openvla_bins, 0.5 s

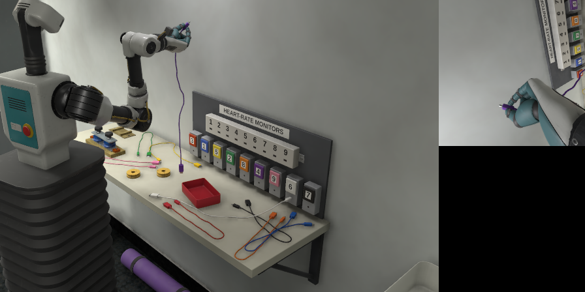R -130 -445 1781, 25 -78 57, 68 56 47, 0, tips 15 38 123, 16 58 125, 7 45 63, -10 43 56, -22 41 51. Base. Camera 1829, 1 -91 -41

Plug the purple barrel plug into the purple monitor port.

122 125 128 116 125 104 0 128 128 129 128 128 128 128 128 128 128 128 128 128 128 128 128 128 128
